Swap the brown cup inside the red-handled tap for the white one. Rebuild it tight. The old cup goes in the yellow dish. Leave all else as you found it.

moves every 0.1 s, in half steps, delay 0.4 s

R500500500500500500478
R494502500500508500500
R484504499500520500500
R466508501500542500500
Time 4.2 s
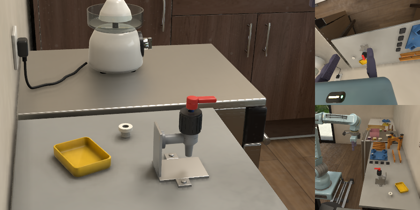C524 R568550452500600501521501402072e645501479

R446514503500570500500
R433518505500586500500
R430520506500592500500
R432522509500594500500
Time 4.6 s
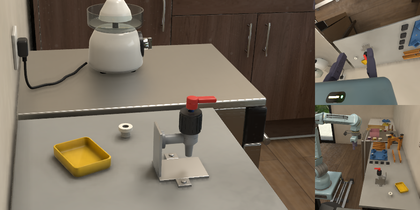C524 R564550452500600501505501400050e641501480

R432524513500596500500e435510504
R431528517500598500500e439512498
R435528518500602500500
R440528522500602500500
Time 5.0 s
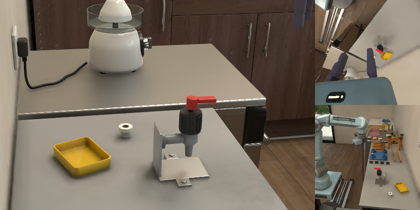C524 R552554453500600501449501414050e630502482

R444530523500604500500
R446532522500604500500
R450534523500606500500
R457534521500604500500
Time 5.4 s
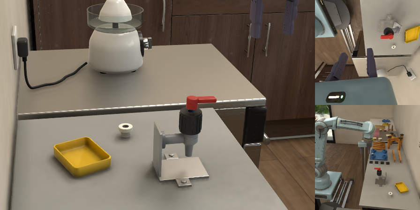C524 R537560457501600501404501472050e616505483

R462534519499602502500
R465534516499600502500
R469536511500600500500
R471538509501602498500
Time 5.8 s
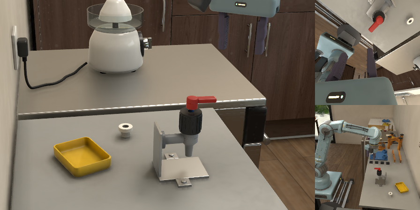C524 R526567462501600500413501549050e605508483

R477532505500590500500e477512494
R484522503502560501500
R491512501500536500500
R494510498500526500500e498502482
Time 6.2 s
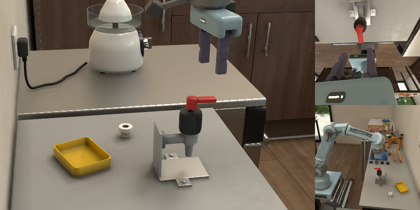C524 R518576466501600500480500598050e597512480

R496510501500524500500e502504463
R494510498500522500500e503506448
R494510498499522502500e502508444
R494508498499522502500e499510447
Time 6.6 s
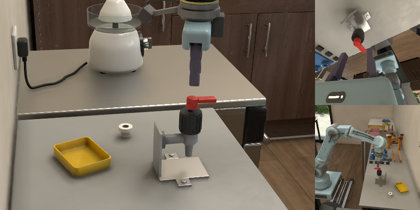C524 R515579466501600500513500599050e594513479

R496508499500520500500e498512451
R496506499502514501500e498508468
hold
R499500502500500500500
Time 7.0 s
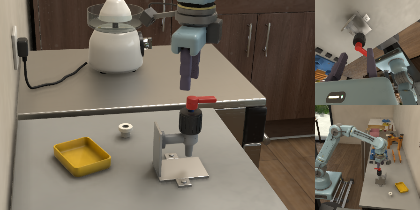C524 R514582466500600499530501595050e594515469

hold
hold
hold
R503510499
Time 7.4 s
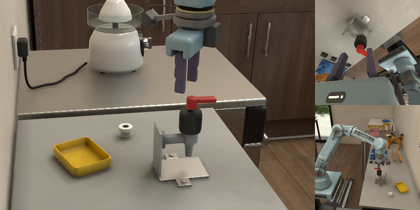C524 R514583466500600500538500593050e594516462

R507522498e502502488
R512542496e501506477
R513558492e500510470
R508562494e493516466
R503558497e488520462
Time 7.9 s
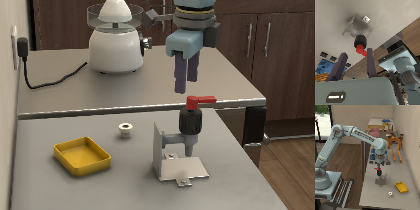C524 R514583466500600500537500593050e594516462

R499542497e487518468
R497528495500500500496e491514476
R497514495e494510481
R498504493e499508485
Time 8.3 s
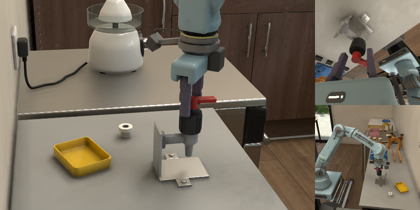C524 R516594465500600500537500593050e593519456

hold
hold
hold
R500500500500500500460
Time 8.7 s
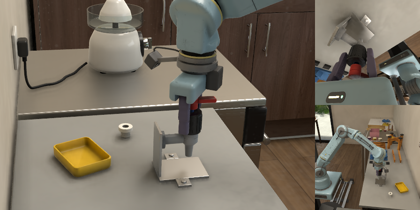C524 R516601464500600500537500593046e591522451

R500500500500500500460
R500500500500500500460
hold
hold
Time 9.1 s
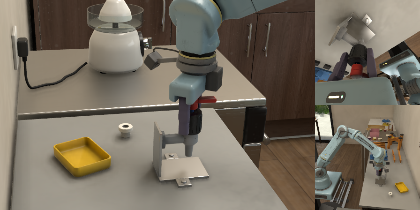C524 R516601463500600500537500593046e591522450

hold
hold
hold
R497500503500476500500e496504492
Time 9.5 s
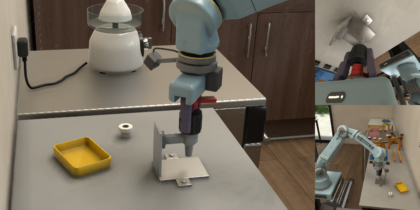C524 R515601463500600500537500593037e591522450

R492500504500448500500
R487500502500416500500
R485500501499394502500
R484500499499386502500
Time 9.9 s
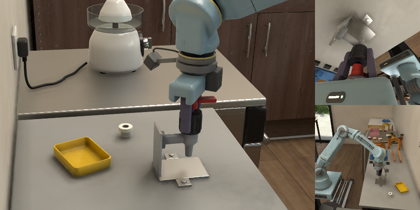C524 R515601463500600500532500595037e591523449

R485500495499384502500
R488500492499386502500
R489500488499384502500
R494500487499386502500
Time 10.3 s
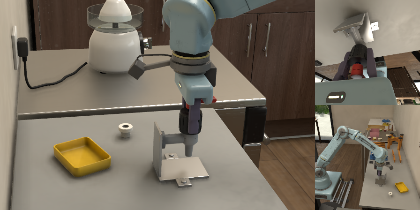C524 R512601463500600500461500592037e588522455

R496500486497384501500
R501500485497382501500
R504498487497384501500
R508498488497382501500
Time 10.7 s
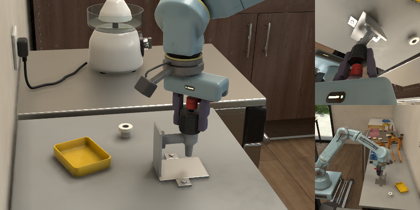C524 R510601460501600501409500541037e586522460

R510498489497384501500
R513498492497386501500
R516498495497384501500
R517498499498384499500
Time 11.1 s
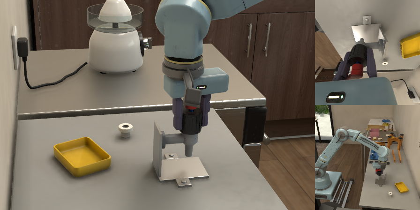C524 R510601456500600501410501456037e585521465

R516498501498390499500
R517498506498392499500
R516498510498390499500
R514498513498390499500
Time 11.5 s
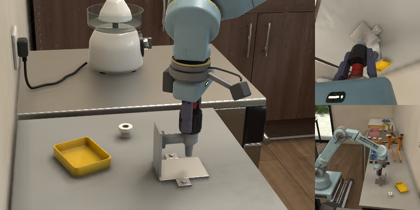C524 R513601454500600501476501403037e586519470

R512498515498390499500
R509498518498392499500
R506498519498394499500
R504498518499396497500
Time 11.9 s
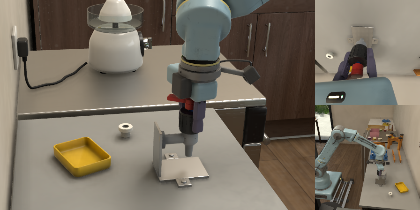C524 R516601455499600501555501416037e588517476

R500498519499394497500
R498498518499394497500
R494498517500398500500
R492498516500396500500
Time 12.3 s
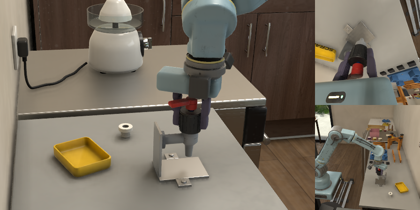C524 R518601458499600500598501482037e589516482

R489498515500394500500
R487498513500396500500
R489498509500414500500e481518536
R491498508500436500500
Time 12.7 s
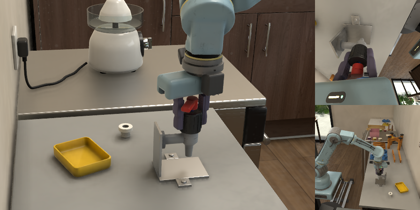C524 R517601461500600500576500565037e587518490

R496498505500462500500
hold
hold
R502500501500500500500
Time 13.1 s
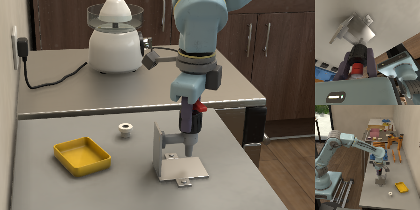C524 R515601463500600500526500596037e584520495

hold
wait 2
R500500500500500500500
hold
hold
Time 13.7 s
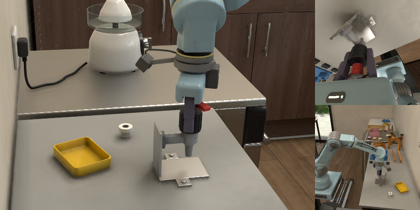C524 R514601463500600500515500599037e583521497

hold
hold
R500500500500500500513
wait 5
R503500503500514500500
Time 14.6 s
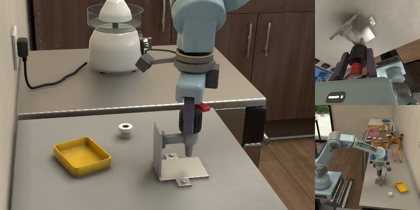C524 R514601463500600500515500599049e583521497

R510500508500538500500
R515498507500562500500
R518498498501584498500
R516500489501596498500
R514500484500602500500
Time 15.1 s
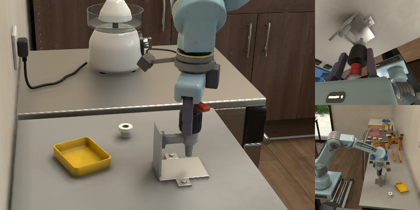C524 R515601463500600500523500597050e583521497

R512500483500604500500
R508500482500602500500
R503500478500604500500
R499500478501602498500
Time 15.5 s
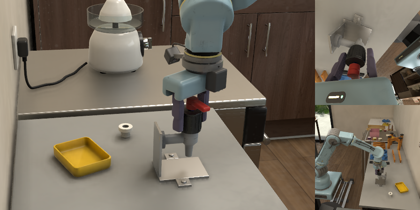C524 R518601462500600500577500564050e587518493

R496500480501602498500
R492500480502604501500
R489500482502606501500
R484500484501608498500
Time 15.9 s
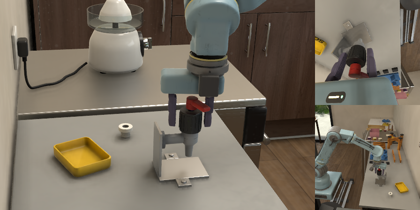C524 R520600458500600500600500492050e589516486

R481500487501608498500
R480500491500610500500
R478502497500610500500
R476502502500612500500
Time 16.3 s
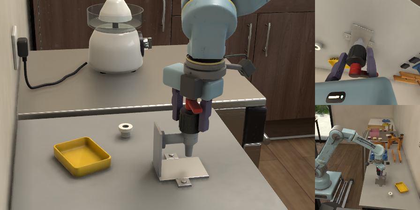C524 R518600454500600500565500424050e589517479

R477500505500612500500
R480498510500612500500
R482500515501612498500
R486502516501610498500
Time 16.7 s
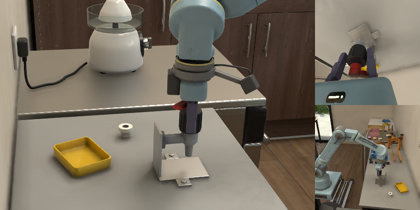C524 R512601453500600500476500403050e586519471

R489500520500612500500
R495500521500612500500
R498500525500614500500e502502488
R505500523500612500500
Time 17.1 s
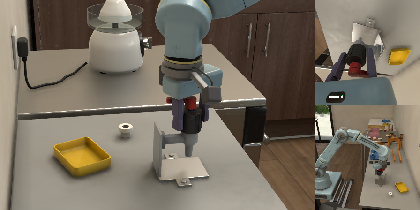C524 R509600456500600500417500444050e585521467

R509500522500614500500
R513500517500614500500
R516500516500614500500
R519500513500612500500
